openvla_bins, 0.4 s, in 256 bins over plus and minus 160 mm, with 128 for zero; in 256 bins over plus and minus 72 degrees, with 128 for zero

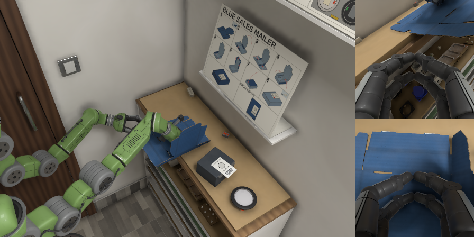R 19 92 1501, 47 31 82, 58 59 -56, 0, tips 19 -11 144, 18 6 145, -18 5 142, -18 -7 142. L -173 42 1615, 97 20 16, -14 94 -32, 0, tips 18 6 147, 18 -8 147, -18 -8 147, -18 6 147. Base. Camera 2050, 0 -69 -73

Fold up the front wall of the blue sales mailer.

128 128 128 128 128 128 0 128 141 121 128 111 116 128 112 117 128 143 117 138 138 126 95 122 123 0 128 120 123 128 140 122 128 140 122 128 116 121 128 128 128
